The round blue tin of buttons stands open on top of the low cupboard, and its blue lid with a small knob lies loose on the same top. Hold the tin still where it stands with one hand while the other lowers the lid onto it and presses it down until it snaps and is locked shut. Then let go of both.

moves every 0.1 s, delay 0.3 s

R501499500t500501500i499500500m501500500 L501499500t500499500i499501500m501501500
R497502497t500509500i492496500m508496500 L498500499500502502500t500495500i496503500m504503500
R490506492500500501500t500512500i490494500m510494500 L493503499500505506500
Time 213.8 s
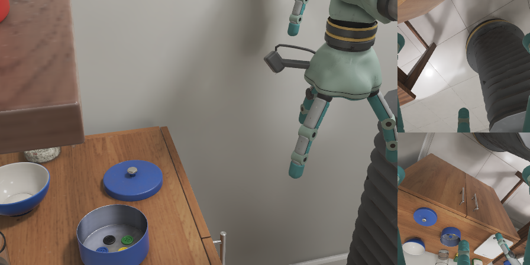C531 R558564459500600500523500403142t500418647i571541647m429541647e555531523 L548588389500600500477500597142t500582647i571459647m429459647e583543331

R480512486499500502500t500511500i491494500m509494500 L487507498500508511500t500495500i496502500m504502500
R471517481499501502500t500508499i491495499m509495499 L481511497500512515500t500492502i488506503m512506503
R465520479498501502500t500506500i491495500m509495500 L478513496500514517500t500499500i499500500m501500500
R462522479498501503500t500505500i491495500m509495500 L476513496500515519500t500493502i489506503m511506503
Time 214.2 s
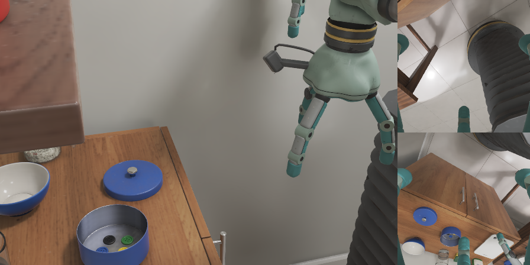C531 R556565458500600500523500403128t500428647i562536647m438536647e555531523 L546588389497600500479499598139t500577647i567462647m433462647e583543330

R462523480498501504500t500506500i490494500m510494500 L475513496500515519500t500503499i505497498m495497498
R462524482498501504500t500507500i490494500m510494500 L475513496500515519500
R462524484497502504500t500508500i490494500m510494500 L475514496499515519500
R461525486497502504500t500508500i490494500m510494500 L475514496499515519500
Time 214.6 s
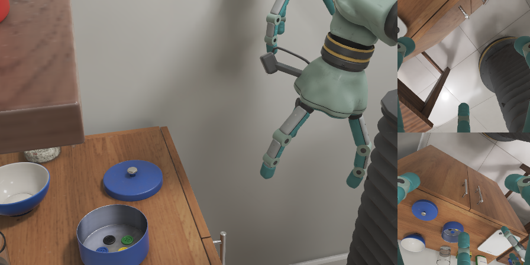C531 R544572451498600498522498403107t500436647i552530647m448530647e551535519 L538593388478597502495497600124t500572648i560465649m440465649e584547327

R460525488497502505500t500508500i490494500m510494500 L475514496500515519500
R460525489497501506500t500508500i490494500m510494500 L476514496500515519500
R460526491497502506500t500508500i489494500m511494500 L475514495500515519500
R461526493496502506500t500511500i489494500m511494500 L475514495500515519500
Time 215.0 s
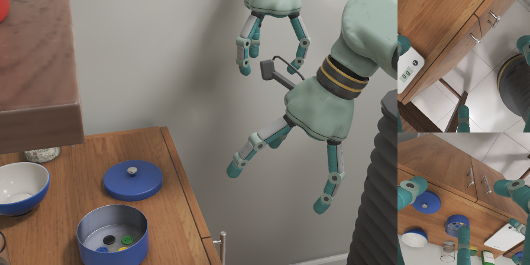C531 R530581446494600495520497402083t500445647i540523647m460523647e547541515 L528598387458590507514498599135t500576647i566462647m434462647e586554322

R461527495496502506500t500512500i495497500m505497500 L475514496500515519500
R461527497496502506500t500512500i495497500m505497500 L475514496500515519500
R460528499496502507500t500512500 L475514496500515520500
R460528501496502507500t500504499i492495498m508495498 L474514495500515520500
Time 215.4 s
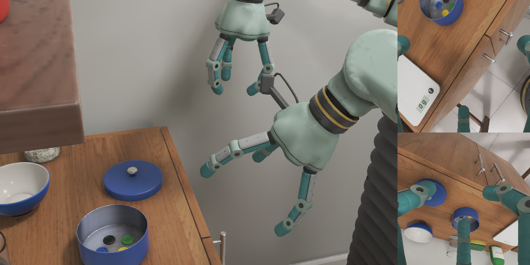C531 R516590443487599492519494402057t500456647i528517647m472517647e544547513 L519602386442579517531503595136t500576647i566462646m434462646e589563317

R460528503496503507500t500513495i481489491m519489491 L474514495500515519500
R461528505496503507500t500504499i497498499m503498499 L474514495499515519500
R462528506495503507500t500511497i491495496m509495496 L474515496499515519500
R462528508495503508500t500497503i511506505m489506505 L474515496500515519500
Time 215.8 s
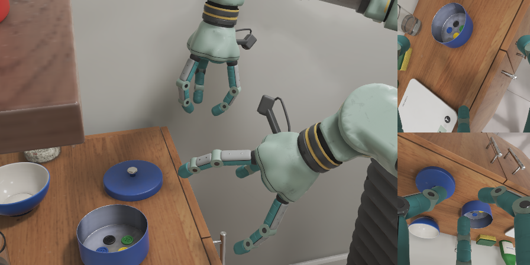C531 R502600442480597488517491402040t500468646i523513646m477513646e542555512 L510607385429565528546511588136t500576647i566462646m434462646e593575313

R462528509495503508500i509505503m491505503 L474515496500515519500
R462528510495503508500 L474514496500515519500
R468525509496502507500 L477513497500514518500
R477517507497501505500 L481511498500512515500
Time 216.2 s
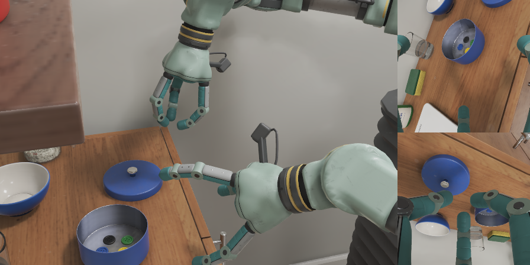C531 R488609444472595484515488402028t500475645i518510645m482510645e541564513 L500612384423549541557522579136t500576647i566462646m434462646e596585311

R486511505498501504500 L485509502501511512500e488484506
R491507503 L486507500501509511500e482464509
R494504502499501502500 L486505499500506510500e473448514
L487503494500505509500e474446518
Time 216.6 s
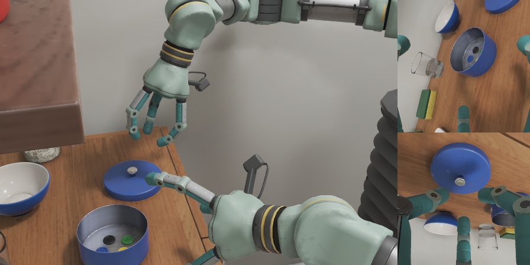C531 R478618447465592481513484402041t500471647i525514646m475514646e541572514 L492617384423535554564533570136t500576647i566462646m434462646e597591312

L489502494500504508500e477461519
L492503496500506508500e481483518
L493505499500506508500e483499517
L490505499500507508500e484506518
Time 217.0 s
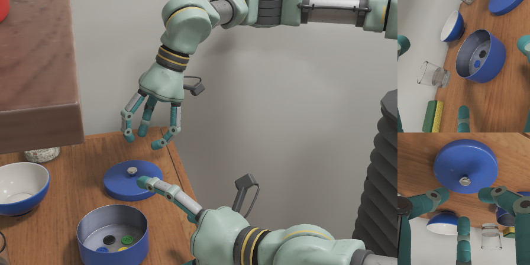C531 R475619448463591480513484402041t500471647i525514646m475514646e541573514 L487619383424525560565540565136t500576647i566462646m434462646e590578316

L490506499500507508500e484508519
L492505500499506506500e487509516
Le492508510
hold
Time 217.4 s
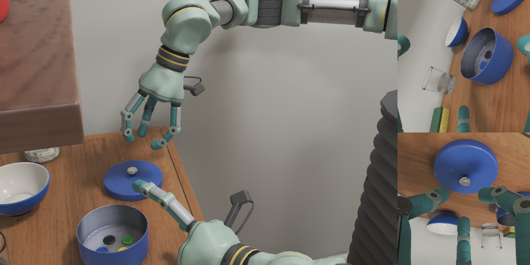C531 R475619448463591480513484402041t500471647i525514646m475514646e541574514 L484620382427518565565546560136t500576647i566462646m434462646e585574321

hold
hold
hold
hold
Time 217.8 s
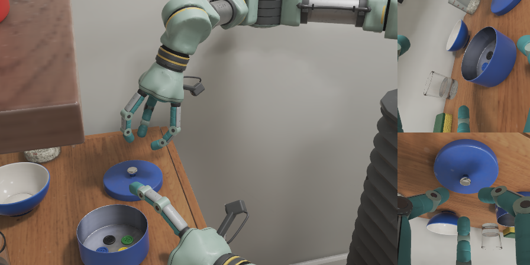C531 R475619448463591480513484402041t500471647i525514646m475514646e541574514 L482621382429516568566549557136t500576647i566462646m434462646e583576324

hold
R502498500 L503497501
R502497500
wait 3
R496507497t500502500i499499500m501499500
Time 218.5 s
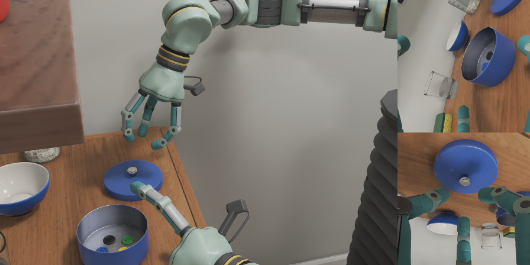C531 R475619448463591480513484402041t500471647i525514646m475514646e541573514 L482621382429516568566549557136t500576647i566462646m434462646e583576323

R491516494t500504499i496498499m504498499
R486527490t500502500i499499500m501499500
R484531490
R488531492
R493527495
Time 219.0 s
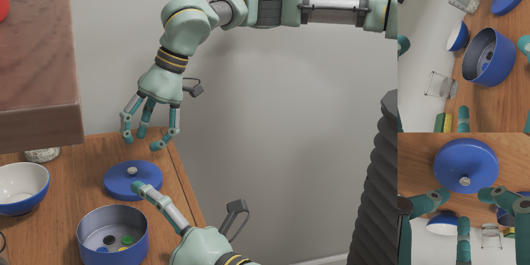C531 R474621447463591480513484402039t500473647i524514646m476514646e541574513 L482621382429516568566549557136t500576647i566462646m434462646e583576323

R499520498
R501513500
R502507501
R501502500
